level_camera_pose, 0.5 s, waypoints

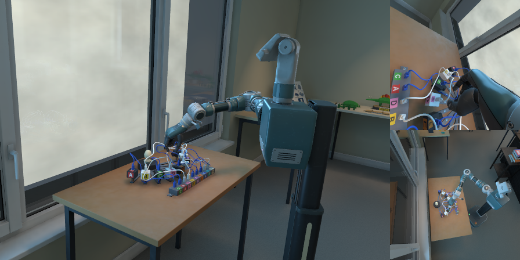R -76 539 1589, -7 98 20, -94 0 -34, 15, tips 15 26 124, 15 68 125, 6 44 75, -10 41 66, -21 39 59. Base. Camera 714, 2 26 96, 100 -7 0
R481635647493598520406500466015t500500500i500500500m500500500r500500500l500500500 B500500500

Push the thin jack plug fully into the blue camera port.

R492635620485598515432501427015m500500499
